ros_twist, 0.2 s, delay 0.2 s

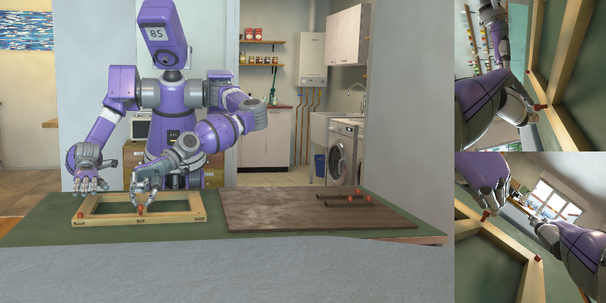R 640 -195 889, 47 9 -88, 87 16 47, 30, tips 55 104 74, 27 143 97, 4 153 102, -17 145 98. L 665 -57 915, 77 -7 -64, 5 100 -4, 7, tips 15 -32 125, 16 -64 126, 6 -44 69, -10 -41 61. Base. Camera 1775 82 1243, -98 8 -17, 8 100 1

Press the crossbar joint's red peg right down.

right_twist: {linear: {x: 0.000, y: 0.000, z: 0.000}, angular: {x: 0.00, y: 0.00, z: 0.00}}
right_gripper: {position: 0.030}
right_thumb: {thumb_x: 0.000, thumb_y: 0.000, thumb_z: 0.000}
right_index: {index_x: 0.000, index_y: 0.000, index_z: 0.000}
right_middle: {middle_x: 0.000, middle_y: 0.000, middle_z: 0.000}
right_ring: {ring_x: 0.000, ring_y: 0.000, ring_z: 0.000}
left_twist: {linear: {x: -0.026, y: 0.214, z: 0.016}, angular: {x: 0.00, y: 0.01, z: 0.25}}
left_gripper: {position: 0.019}
left_thumb: {thumb_x: 0.000, thumb_y: 0.000, thumb_z: 0.000}
left_index: {index_x: 0.000, index_y: 0.000, index_z: 0.000}
left_middle: {middle_x: 0.000, middle_y: 0.003, middle_z: 0.005}
left_ring: {ring_x: 0.000, ring_y: 0.000, ring_z: 0.000}
cmd_vel: {linear: {x: 0.000, y: 0.000}, angular: {z: 0.00}}
